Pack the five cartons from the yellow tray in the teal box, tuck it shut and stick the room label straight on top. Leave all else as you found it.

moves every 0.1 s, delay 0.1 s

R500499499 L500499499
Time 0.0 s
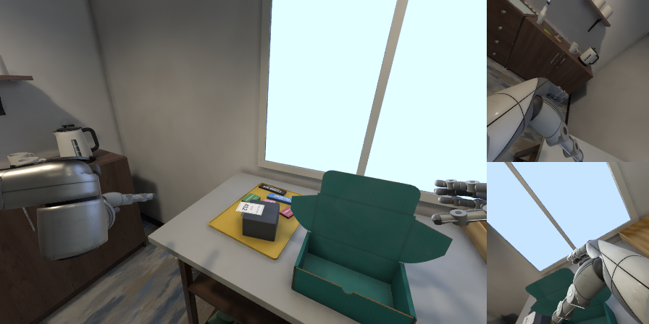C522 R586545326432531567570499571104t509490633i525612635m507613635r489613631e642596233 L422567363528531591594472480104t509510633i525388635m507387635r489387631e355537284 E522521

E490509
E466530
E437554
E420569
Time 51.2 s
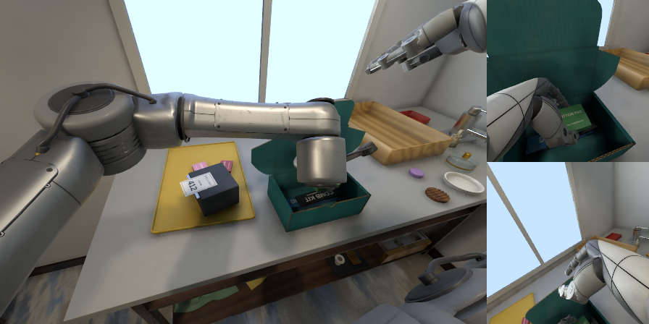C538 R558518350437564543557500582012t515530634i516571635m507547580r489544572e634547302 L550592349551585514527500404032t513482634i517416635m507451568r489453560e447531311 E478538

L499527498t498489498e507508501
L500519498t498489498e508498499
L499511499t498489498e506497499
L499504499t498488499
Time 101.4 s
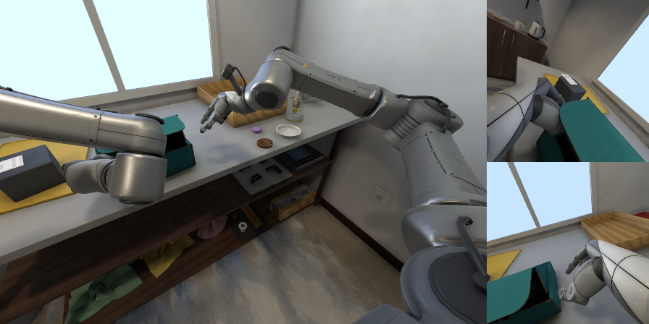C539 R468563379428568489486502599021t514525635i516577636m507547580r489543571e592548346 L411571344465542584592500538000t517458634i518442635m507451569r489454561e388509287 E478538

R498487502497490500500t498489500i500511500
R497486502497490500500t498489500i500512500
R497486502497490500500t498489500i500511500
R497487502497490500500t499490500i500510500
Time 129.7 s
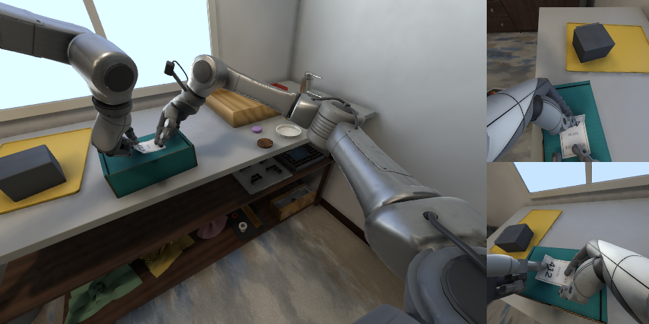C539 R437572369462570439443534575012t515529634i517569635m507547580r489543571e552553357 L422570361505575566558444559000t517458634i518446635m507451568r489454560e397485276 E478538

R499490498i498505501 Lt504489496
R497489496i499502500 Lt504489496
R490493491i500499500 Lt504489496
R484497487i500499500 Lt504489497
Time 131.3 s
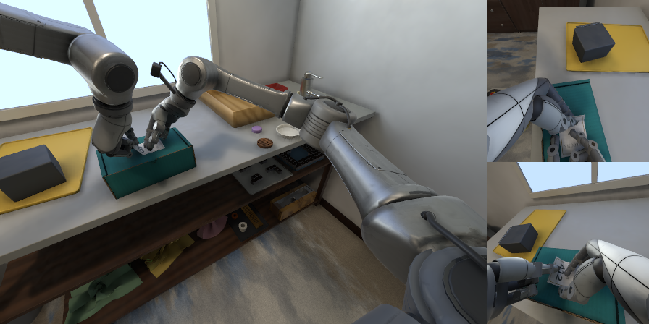C539 R431572365461570439442533575012t515529634i517568635m507547580r489543571e547553357 L422570361505575566558444559000t517457634i518445635m507451568r489454560e397485277 E478538

R501507498 L499497499t500501500i500499500
Ri497511502
R500508498i497512502 L499496499t500501500i500499501
Ri496513502 L499496499i500498501
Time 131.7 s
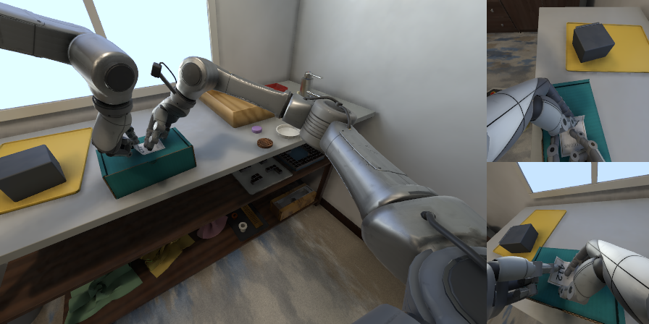C539 R431572365461570439442533575012t515529634i517568634m507547580r489543571e547553357 L422570362505575566558444559000t517459634i518444636m507451568r489454560e397485277 E478538

L499496498t500503500i500497501
Ri496515502 L496497496t499506500i499493500m500501504r500501503
L493498494t498509500i498489499m500501506r500502506
Ri495516502 L491498492t499506500i498489497m500500506r500503507
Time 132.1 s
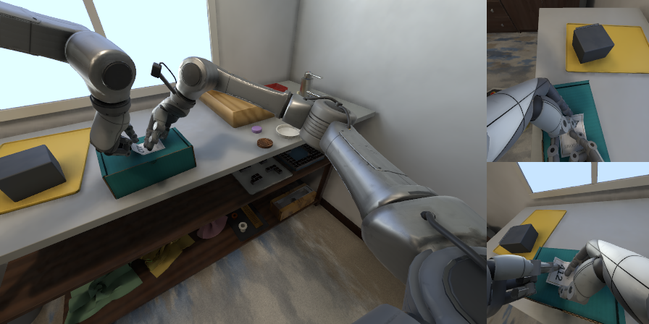C539 R431572365461569439442533575012t515529634i517568634m507547580r489543571e547553357 L421569361505575566558444559004t516464634i516435638m507452571r489455563e396485275 E478538

R501508499i495517502 L490498491t500502500i499488497m500500504r500502507
Ri495518502 L490497491t500499500i499492497
Ri494519502 L490497491t500498500i499497498m500500502r500500503
Ri494520502 L492497493499499501500i500500499m500500502
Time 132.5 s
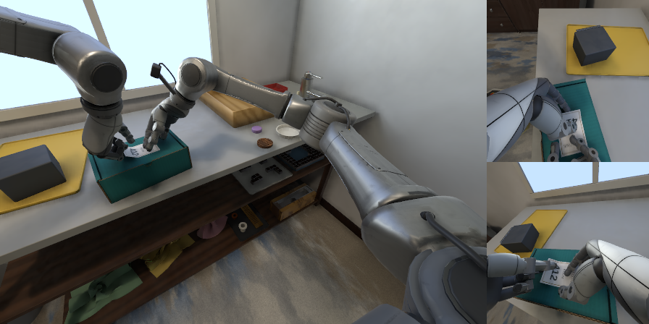C539 R431572364461569439442533574012t515529634i517568634m507547580r489543571e547554357 L418569359506575566558444559010t516466634i516427634m507452575r489457570e394485274 E478538

Li500505501m499500502r500500501
Ri494521502 Li501507502m499500502
Ri494522502 Li501507501m500500502
Lm500500502
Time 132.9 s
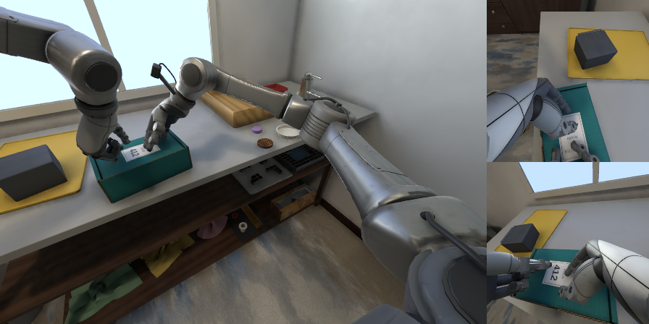C538 R431572365461569439442533574012t515529634i517568635m507547580r489543571e547554358 L417569358504575566558445560007t516465634i517432635m507453578r489457571e393484273 E478538

Ri493523502 Lm500500502
Ri493524502 L500500501m500500502
Ri493524501
Ri493525501 L501501501
hold
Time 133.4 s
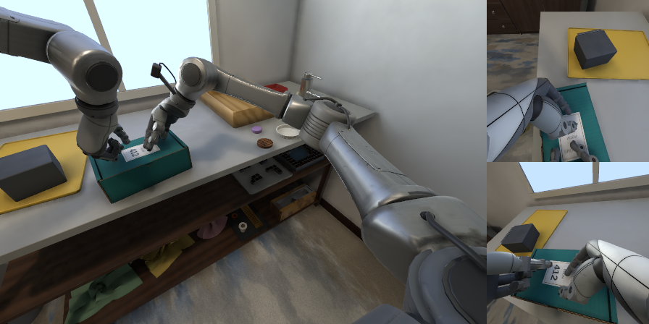C538 R431572365461569439442533574012t515529634i517569635m507547580r489543571e547554358 L417569358504575566558445560006t516465634i517433635m507453580r489457571e393485273 E478538

Ri493526501
hold
R502508502i493527501 L496495497t499504500i499496500
R502507502i493527500 L489487491t499508500i499493500
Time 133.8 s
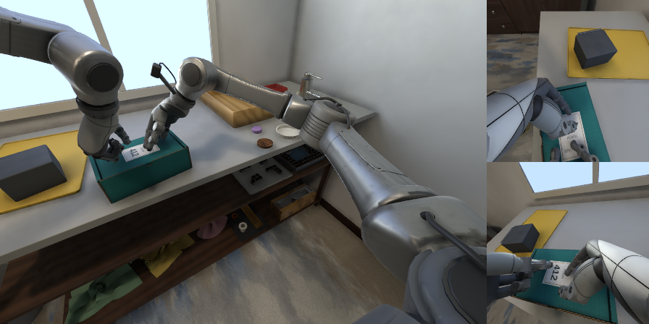C538 R431572365461569439442533574012t515529634i517569635m507547580r489543571e547554358 L416568358504575566558445560007t516466634i517433635m507453580r489457571e393484273 E478538

R502506502i493528500 L483480482501500500500t499508500i500492500
R501505501 L482477473i500494500
R501504501i493526500 L485477464502501499500i500497500
R501503501 L490479456503501499500e480488454
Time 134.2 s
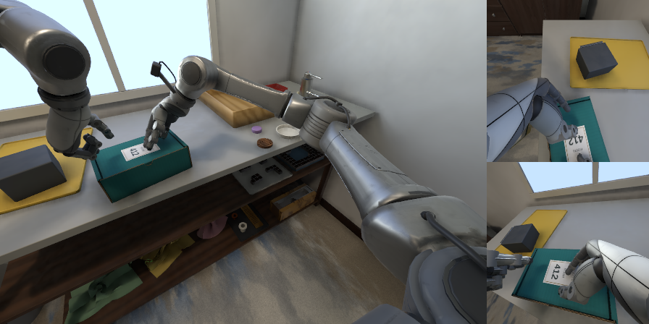C538 R431571365462569439442533574015t515529634i516575635m507547581r489543571e547553358 L409559347505574567558443558018t515473634i517425635m507453580r489457571e385480259 E478538

R500503500 L493481452503501499500e481489451
R500503499i494519500 L494482451503501499500e481494451
R500502500i495517500 L494483451503502499500e480499450
R499500501i495515500 L495483451503502499500e480504449
